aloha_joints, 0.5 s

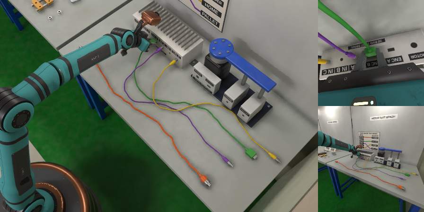R joints -16 19 93 -18 25 24, 948 232 59, 70 7 -71, -10 99 0, 29. Camera 430 -598 1261, 25 39 -89, 80 -59 -3
[-0.288, 0.329, 1.630, -0.317, 0.429, 0.420, 0.26]

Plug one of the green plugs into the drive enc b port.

[-0.286, 0.325, 1.638, -0.316, 0.415, 0.420, 0.37]
